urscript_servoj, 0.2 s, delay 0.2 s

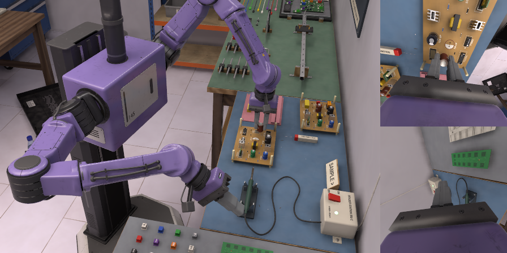R joints 115 70 68 118 52 55 119, 594 -247 952, 74 21 -64, -62 -17 -76, 0. L joints 151 14 10 110 -10 -53 140, 477 233 862, 0 1 -100, -96 -26 0, 20. Torso joints 638. Base. Camera 835 -920 1748, -39 70 -60, 87 49 -1
servoj([2.0105, 1.2258, 1.1856, 2.0592, 0.9022, 0.9513, 2.0855]) # right
rq_move(255) # right
servoj([2.6381, 0.2377, 0.1812, 1.9221, -0.1826, -0.9243, 2.4391]) # left
rq_move(200) # left
set_torso([0.638])
set_base([0.000, 0.000, 0.0000])

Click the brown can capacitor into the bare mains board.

servoj([2.0104, 1.2259, 1.1858, 2.0591, 0.9028, 0.9504, 2.0853]) # right
servoj([2.6155, 0.1848, 0.2286, 1.9329, -0.1651, -0.8860, 2.4763]) # left
rq_move(255) # left
set_base([0.000, 0.000, 0.0001])
